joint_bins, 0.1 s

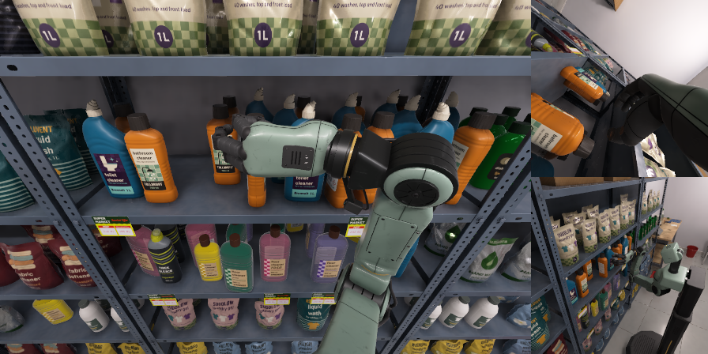R joints 35 59 137 97 -86 -75, 490 32 1378, 90 44 4, -44 90 0, 49, tips 19 22 149, 31 90 150, 8 90 150, -13 48 80. Torso joints 509. Base. Head 0 31. Camera 120 0 1513, 85 0 -52, 0 -100 0

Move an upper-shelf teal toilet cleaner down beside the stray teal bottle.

140 128 123 136 129 123 109 128 128 128 128 128 128 128 128 128 128 128 128 128 128 128 128 128 128
